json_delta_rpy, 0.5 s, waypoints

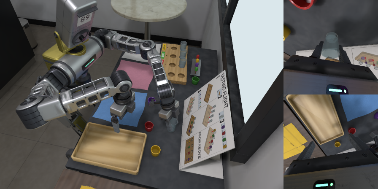R 430 -213 995, 0 0 -100, 0 100 0, 110. L 601 -33 824, 34 -7 -94, 20 98 0, 47. Base. Camera 697 -627 1665, -28 62 -73, 90 43 1

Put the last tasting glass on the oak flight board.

{"right": {"position": {"x": -0.3, "y": 1.0, "z": 0.0}}, "left": {"position": {"x": 0.0, "y": 0.0, "z": 35.0}, "rotation": {"roll": 0.4, "pitch": 0.9, "yaw": 0.0}, "grip": 0.39}}
